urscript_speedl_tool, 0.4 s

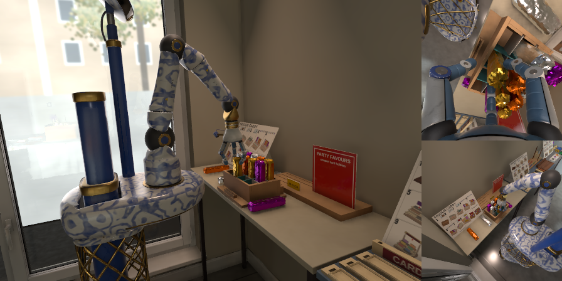R 90 291 1094, 4 100 2, 93 -4 37, 54, tips 0 -39 147, 29 16 148, -30 16 148. Base. Camera 449, -1 18 98, 100 5 0

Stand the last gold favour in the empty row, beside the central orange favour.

speedl(in_tool([0.000, -0.008, -0.005, 0.00, 0.00, 0.00]), a=5)
rq_move(149)
set_thumb([0.000, -0.008, 0.000])
set_index([0.014, 0.003, 0.003])
set_middle([-0.014, 0.003, 0.003])
set_base([0.000, 0.000, 0.000])
